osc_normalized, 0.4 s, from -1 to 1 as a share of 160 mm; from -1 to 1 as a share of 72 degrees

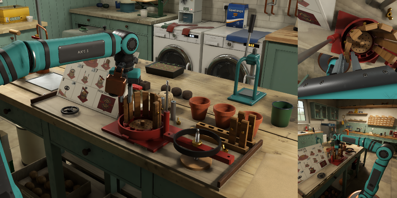R 527 118 150, 1 1 -100, 78 -63 0, 22. Camera 15 -969 660, 45 80 -39, 87 -49 0

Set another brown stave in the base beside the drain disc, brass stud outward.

[0.020, -0.013, 0.187, -0.001, 0.000, 0.010, 0.61]
